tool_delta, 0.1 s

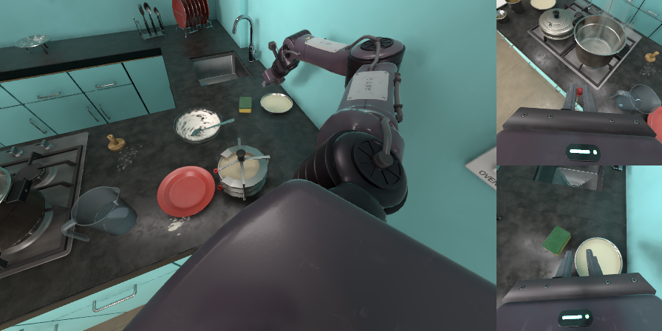R 91 482 810, -26 78 56, 84 -11 54, 26. L -553 327 -37, -58 73 35, 52 0 86, 11. Base. Head -53 55. Camera 1506, 0 82 58, 100 0 0

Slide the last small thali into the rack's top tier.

R489498516500500500500 L486500515500500500489 B500500500
